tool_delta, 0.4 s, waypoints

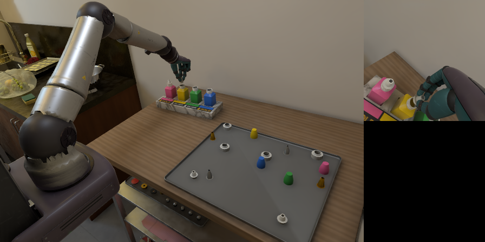R -58 475 1149, 6 100 7, 49 -9 87, 5, tips 15 35 124, 23 55 125, 6 54 126, -10 43 56, -22 41 51. Base. Camera 627, -6 53 85, 99 11 0

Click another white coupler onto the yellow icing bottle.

R498498516497495500495t501511496i499493497m500495497r500500500l501500501 B500500500
